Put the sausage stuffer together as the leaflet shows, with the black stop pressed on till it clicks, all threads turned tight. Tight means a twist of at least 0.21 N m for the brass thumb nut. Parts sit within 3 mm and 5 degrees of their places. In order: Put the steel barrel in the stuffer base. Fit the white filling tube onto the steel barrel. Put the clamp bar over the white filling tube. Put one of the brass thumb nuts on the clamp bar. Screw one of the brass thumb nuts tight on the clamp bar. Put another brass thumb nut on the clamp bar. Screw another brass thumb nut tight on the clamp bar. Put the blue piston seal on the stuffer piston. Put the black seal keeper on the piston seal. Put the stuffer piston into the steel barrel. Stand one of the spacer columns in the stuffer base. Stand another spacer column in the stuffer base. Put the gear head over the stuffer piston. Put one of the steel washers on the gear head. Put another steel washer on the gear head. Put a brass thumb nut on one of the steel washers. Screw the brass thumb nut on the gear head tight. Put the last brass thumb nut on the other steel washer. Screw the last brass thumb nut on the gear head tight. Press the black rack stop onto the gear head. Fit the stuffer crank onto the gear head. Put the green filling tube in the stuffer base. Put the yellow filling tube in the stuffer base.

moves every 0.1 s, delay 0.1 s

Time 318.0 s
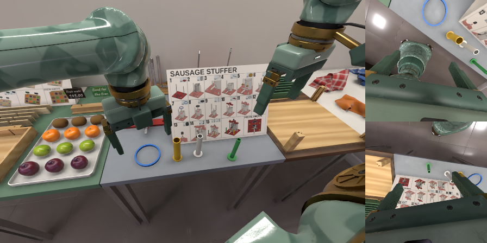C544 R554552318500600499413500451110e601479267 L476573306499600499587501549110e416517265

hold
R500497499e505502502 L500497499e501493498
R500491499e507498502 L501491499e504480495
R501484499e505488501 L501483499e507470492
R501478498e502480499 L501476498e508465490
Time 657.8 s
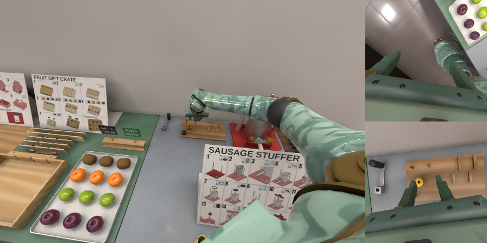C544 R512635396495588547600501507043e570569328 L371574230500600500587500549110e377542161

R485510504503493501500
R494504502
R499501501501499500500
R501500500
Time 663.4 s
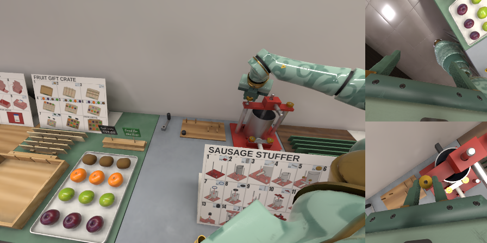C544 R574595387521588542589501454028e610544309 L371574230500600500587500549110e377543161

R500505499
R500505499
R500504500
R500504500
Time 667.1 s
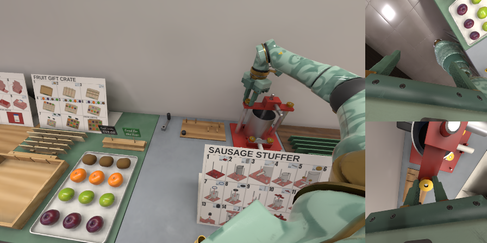C544 R574600387498600500516501401028e600549319 L371574230500600500587500549110e377542161

R500500498499561499500
R500500499499561499500
R500500499499561499500
R500500499499560499500
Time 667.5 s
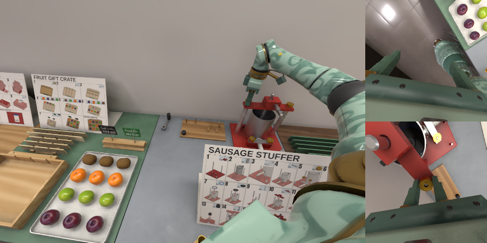C544 R574600387498600500434499425028e599551319 L371574230500600500587500549110e377543161

R500500499499560499500
R500500499499560499500
R500500499500553499510
R501500499500511500508
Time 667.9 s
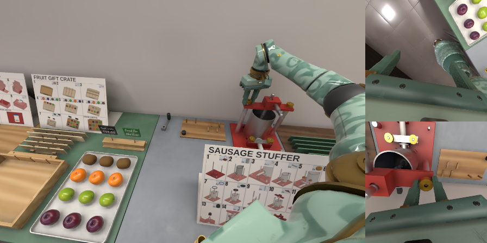C544 R574600387499600500400499499038e599553319 L371574230500600500587500549110e377543161

R500500499500467501500
R500499500500444501500
R500499500500440501500
R500500500500439501500
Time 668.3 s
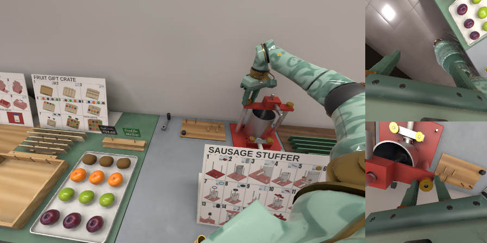C544 R574600387498600499420498440036e599551319 L371574230500600500587500549110e377543161

R501500500501439501500
R501499500501440501500
R500499499500440501500
R500499500500440501500
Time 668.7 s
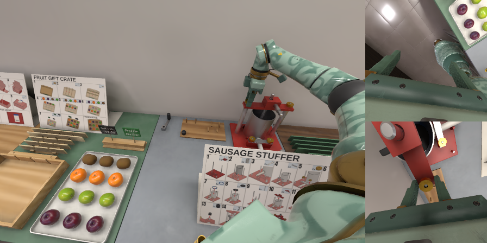C544 R574600387498600500496500400036e599549319 L371574230500600500587500549110e377543161

R500500500500440501500
R500500500500440501500
R500499500500448501485
R500499500500488500500
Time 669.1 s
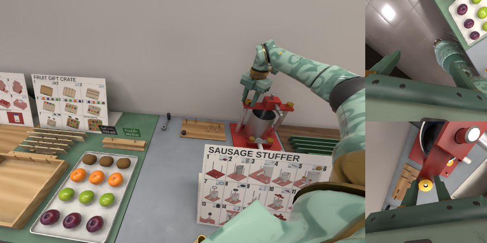C544 R574600387498600499571501430029e599548319 L371574230500600500587500549110e377543161

R500499499500533499500
R501499499500556499500
R501499499500561499500
R501500499500561499500
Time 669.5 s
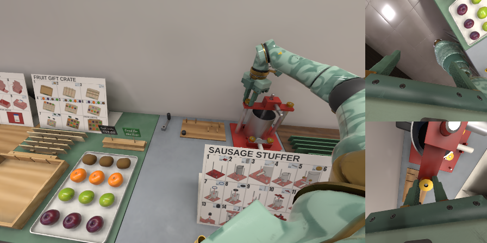C544 R574600387498600500516500401028e600549319 L371574230500600500587500549110e377543161

R501500499500561499490
R501500499499560499500
R501500498499560499500
R501500498499560499500
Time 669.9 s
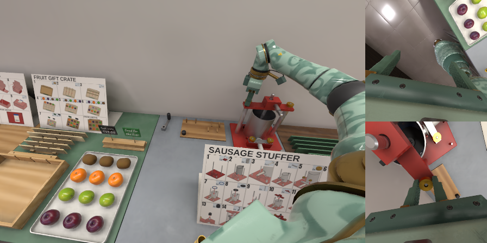C544 R574600387498600500434499425028e599551319 L371574230500600500587500549110e377542161

R501500498499560499500
R501500498499561499500
R501500498499557499500
R501500498499536499500
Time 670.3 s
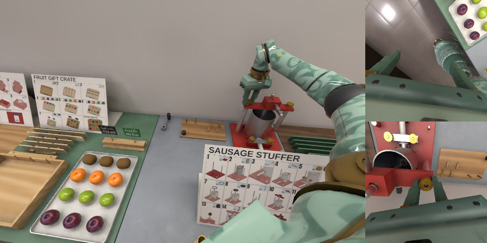C544 R574600387498600500400498501028e599553319 L371574230500600500587500549110e377542161

R501500498499514500500
hold
hold
R501499499500500500500
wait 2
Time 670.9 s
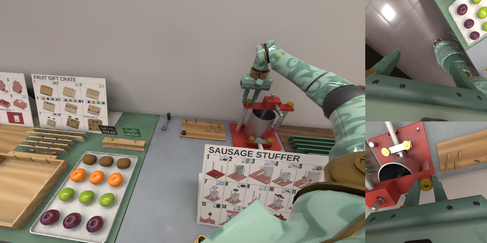C544 R574600387498600500401498514028e599553319 L371574230500600500587500549110e377543161

hold
R500499499500500500500
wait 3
R501499499500495500510
R501499499500474500508
R500499499500452500500
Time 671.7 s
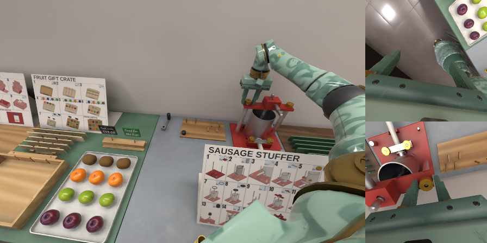C544 R574600387498600500400498499036e599553319 L371574230500600500587500549110e377543161

R500500499500442501500
R500500500500440501500
R500500500500439501500
R500499500500439501500
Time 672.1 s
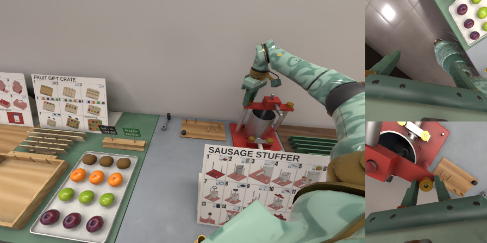C544 R574600387498600500436499424036e599551319 L371574230500600500587500549110e377543161

R501499499500440501500
R500499499500440501500
R500499500501440501500
R500500500500440501500
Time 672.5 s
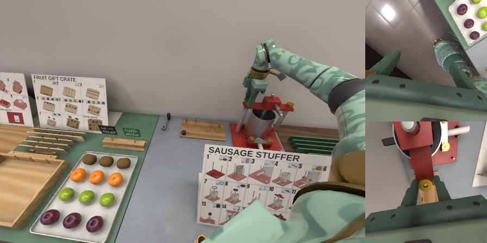C544 R574600387498600500518500402036e600549319 L371574230500600500587500549110e377543161

R500500500500440501500
R500499500500448501485
R500499500500489500500
R501500499500533499500
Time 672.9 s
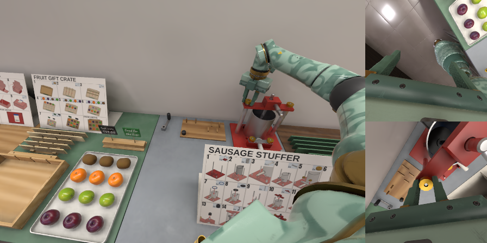C544 R574600387498600499570501429028e600548319 L371574230500600500587500549110e377542161

R501500499500556499500
R501500499500560499500
R501500499500561499490
R501500499499561499500
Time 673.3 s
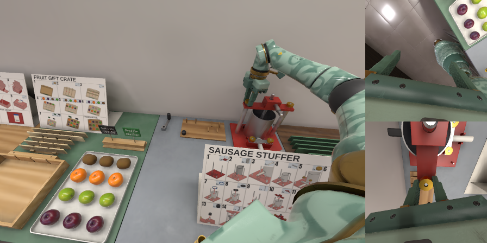C544 R574600387498600500494500400028e600549319 L371574230500600500587500549110e377542161

R501500499499561499500
R501500498499560499500
R501500498499560499500
R501500498499560499500
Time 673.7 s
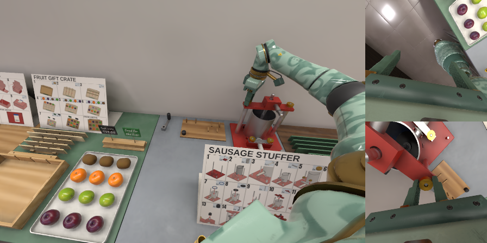C544 R574600387498600500420499441028e599551319 L371574230500600500587500549110e377542161

R501500498499561499500
R501500498499553499510
R501500498499512499508
R501500498500467500500
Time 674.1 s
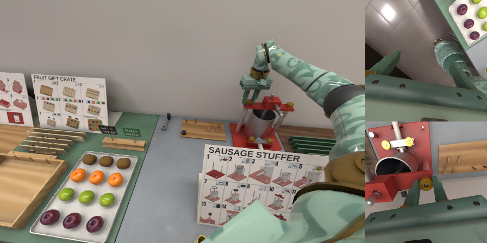C544 R574600387498600500400498497038e599553319 L371574230500600500587500549110e377542161

R500499499500444501500
R499499500500440501500
R500499500500440501500
R500499500500440501500
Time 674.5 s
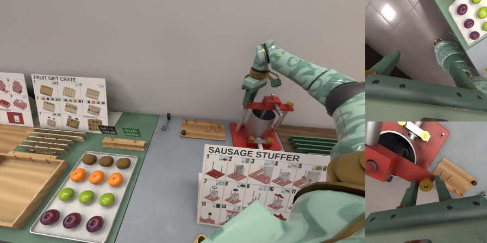C544 R574600387498600500436499424036e599551319 L371574230500600500587500549110e377543161

R501499500500440501500
R500500500500439501500
R500500500501440501500
R500500500500440501500
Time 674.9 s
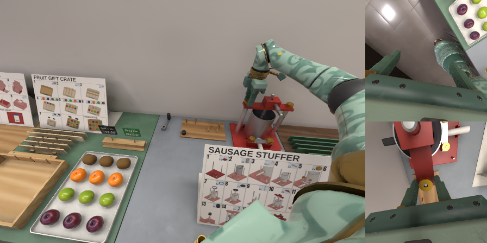C544 R574600387498600500517500402036e600549319 L371574230500600500587500549110e377542161

R500499500500440501500
R500499500500448501485
R500499499500489500500
R501499499500533499500
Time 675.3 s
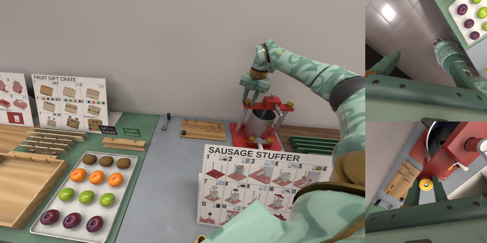C544 R574600387498600499570501429028e599548319 L371574230500600500587500549110e377542161

R501500499500556499500
R501500499500560499500
R501500499500561499490
R501500499500561499500
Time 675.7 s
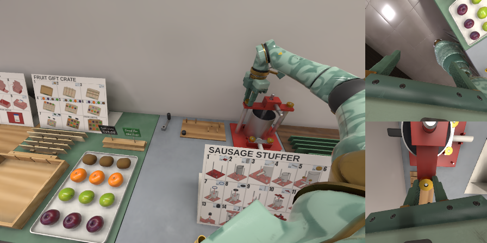C544 R574600387498600500494500400028e600549319 L371574230500600500587500549110e377542161

R501500499499561499500
R501500499499560499500
R501500498499560499500
R501500498499560499500
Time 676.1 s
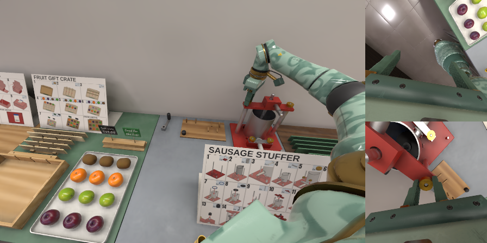C544 R574600387498600500419498441028e599551319 L371574230500600500587500549110e377542161

R501500498499560499500
R501500498499556499500
R500500498499537499500
hold
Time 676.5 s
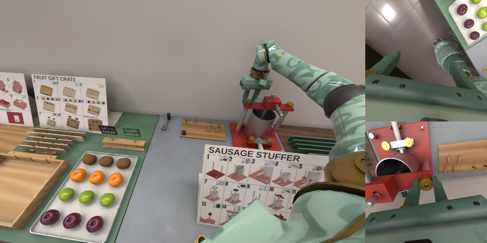C544 R574600387498600500401498511028e599553319 L371574230500600500587500549110e377542161

hold
hold
R500499499500500500500
hold
hold
hold
R500499499500500500500
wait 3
R500499499500475500510
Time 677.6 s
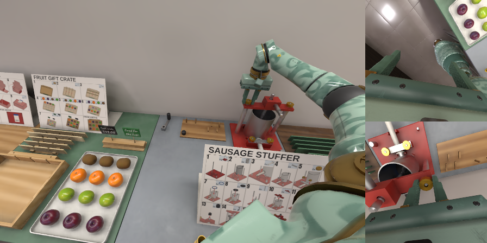C544 R574600387498600500401498514028e599553319 L371574230500600500587500549110e377542161

R500499498500451500508
R501500499500440501500
R501500500500440501500
R501500500500440501500
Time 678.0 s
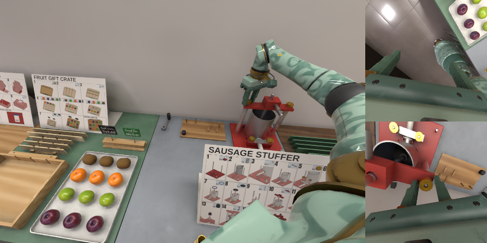C544 R574600387498600500420498440036e599551319 L371574230500600500587500549110e377543161

R500499500500440501500
R500499500500439501500
R500499500500439501500
R500499500501440501500
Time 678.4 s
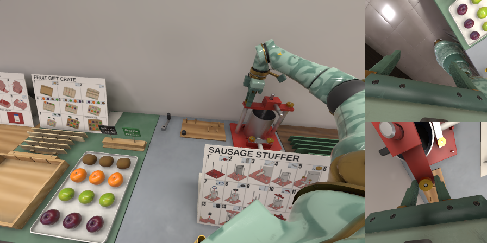C544 R574600387498600499496499400036e599549319 L371574230500600500587500549110e377543161

R500500499501440501500
R500500499500440501500
R500499500500447501485
R500499500500488500500
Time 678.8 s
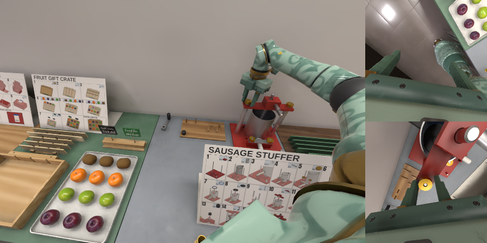C544 R574600387498600500572501430032e600548319 L371574230500600500587500549110e377543161

R500500500500533499500
R501500499500556499500
R501500499500561499500
R501500499500561499500
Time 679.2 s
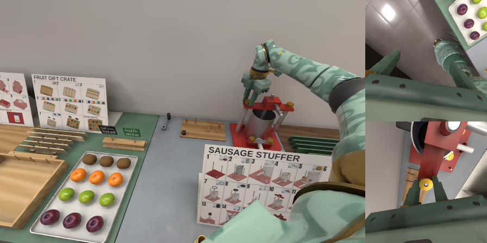C544 R574600387498600500516500401028e600549319 L371574230500600500587500549110e377542161

R501500499499561499490
R501500499499560499500
R501500499499560499500
R501500498499560499500
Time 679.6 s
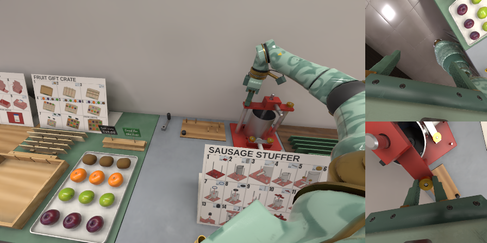C544 R574600387498600500434499425028e599551319 L371574230500600500587500549110e377543161

R501500498499560499500
R501500498499561499500
R501500498499552499510
R500500498499511499508
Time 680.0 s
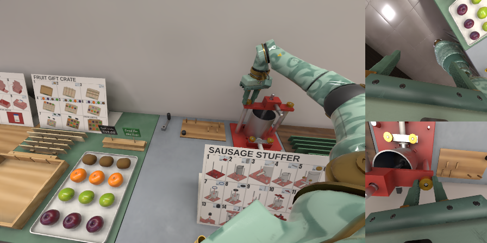C544 R574600387498600500400498499033e599553319 L371574230500600500587500549110e377542161

R500499498500467500500
R500499500500444501500
R500499500500440501500
R500500500500440501500
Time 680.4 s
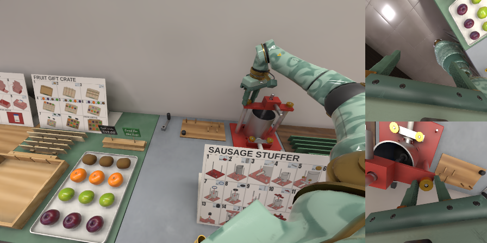C544 R574600387498600499420498440036e599551319 L371574230500600500587500549110e377543161

R500499500501439501500
R501499500501439501500
R501500499500440501500
R500500500500440501500
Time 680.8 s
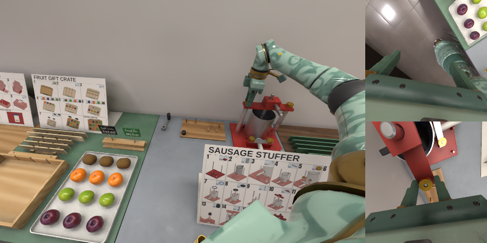C544 R574600387498600500496500400036e600549319 L371574230500600500587500549110e377543161

R500500500500440501500
R500499500500440501500
R500499500500448501485
R500499500500489500500
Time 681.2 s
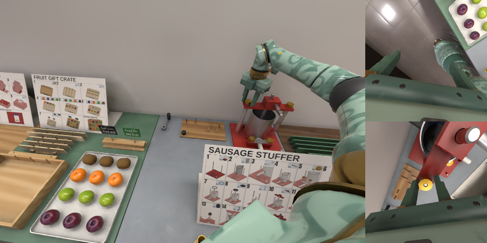C544 R574600387498600499572501430028e599548319 L371574230500600500587500549110e377543161

R501500499500533499500
R501500499500556499500
R501500499500561499500
R501500499500561499490
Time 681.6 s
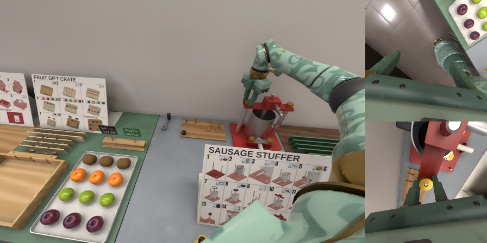C544 R574600387498600500516500401028e600549319 L371574230500600500587500549110e377542161

R501500499499561498500
R501500499499560499500
R501500499499561499500
R501500498499561499500
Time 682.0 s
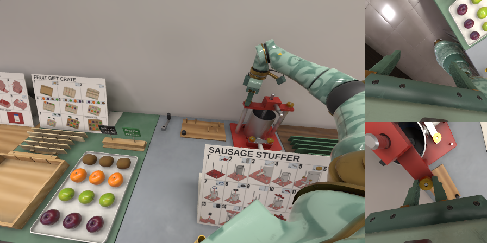C544 R574600387498600500434499425028e599551319 L371574230500600500587500549110e377543161

R501500498499560499500
R500500498500560499500
R500500498500557499500
R500500498499536499500
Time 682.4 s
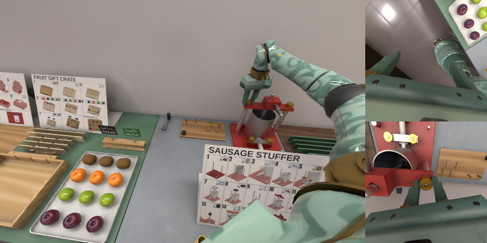C544 R574600387498600501400498501028e599553319 L371574230500600500587500549110e377542161

R500500498499514499500
hold
hold
R500499499500500500500
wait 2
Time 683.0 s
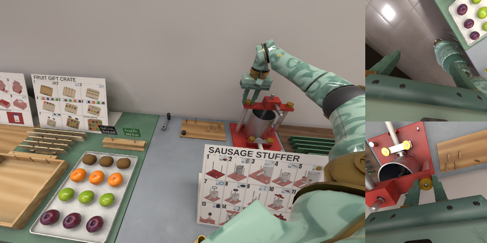C544 R574600387498600500401498514028e598553319 L371574230500600500587500549110e377543161

hold
R500499499500500500500
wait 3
R500499499500495500510
R500499499500475500508
R501500498500453500500
R501500499500441501500
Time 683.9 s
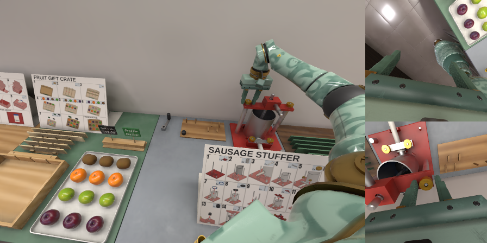C544 R574600387498600500401498490036e599552319 L371574230500600500587500549110e377543161

R500500500500439501500
R500499500500440501500
R500499500500440501500
R501499500500440501500
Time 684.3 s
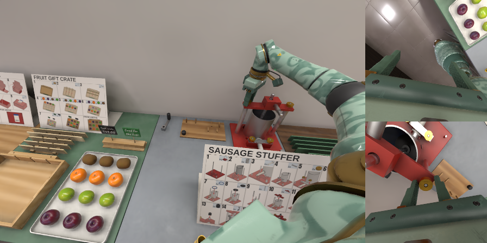C544 R574600387498600500444499417036e599550319 L371574230500600500587500549110e377543161

R500500500500439501500
R500500500500440501500
R500500499500440501500
R500499499501440501500
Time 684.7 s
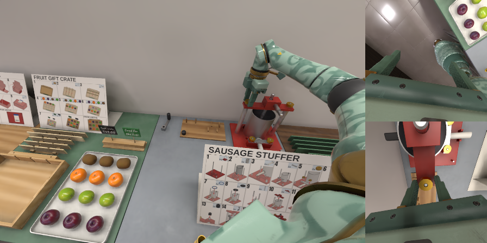C544 R574600387498600499529500404036e599548319 L371574230500600500587500549110e377543161

R500499500501448501485
R500499500500489500500
R501500500500533499500
R501500499500556499500
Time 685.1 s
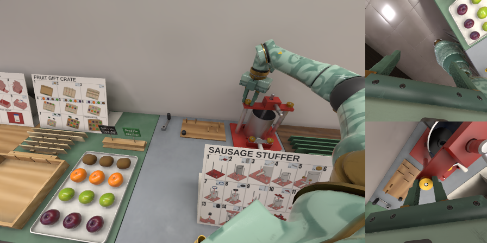C544 R574600387498600500565501424028e600548319 L371574230500600500587500549110e377542161

R501500499500561499500
R501500499499561499500
R501500499499560499490
R501500499499561499500
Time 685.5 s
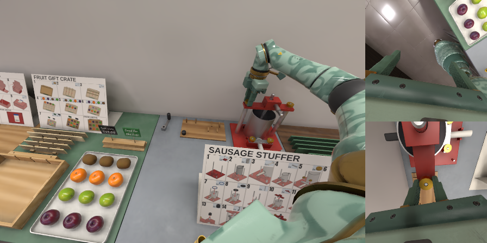C544 R574600387498600500484500401028e599550319 L371574230500600500587500549110e377542161

R501500498499561499500
R501500498500561499500
R501500498499560499500
R501500498499560499500
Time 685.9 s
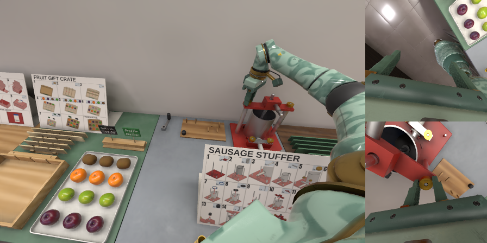C544 R574600387498600500413498450028e599552319 L371574230500600500587500549110e377542161

R501500498499552499510
R500500498500512499508
R500499498500467500500
R500499500500444501500
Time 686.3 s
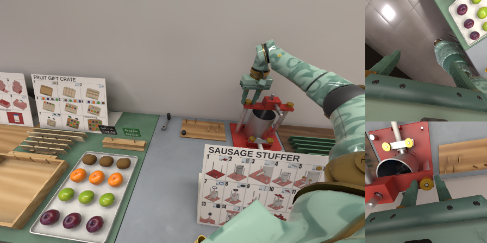C544 R574600387498600500401498490038e599552319 L371574230500600500587500549110e377543161

R500500500500439501500
R500500500500439501500
R501499500500440501500
R501499500500440501500
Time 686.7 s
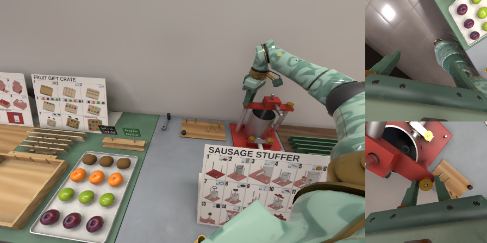C544 R574600387498600500444499417036e599550319 L371574230500600500587500549110e377543161

R500499499500440501500
R500499500500440501500
R500500500500439501500
R500500500501440501500
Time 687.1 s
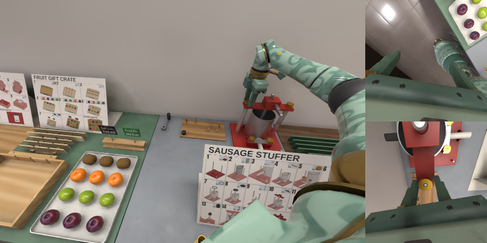C544 R574600387498600499528500404036e599548319 L371574230500600500587500549110e377543161

R500499500501448501485
R500499499500489500500
R500500499500533500500
R500500499500556499500
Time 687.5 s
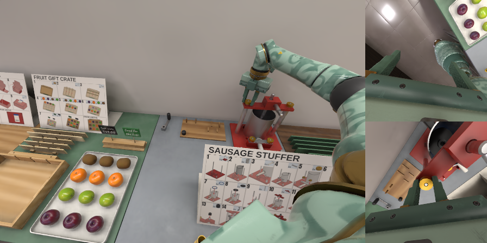C544 R574600387498600500565501424028e600548319 L371574230500600500587500549110e377542161

R501500499499561499500
R500500499499560499490
R500500499499560499500
R500500499499560499500
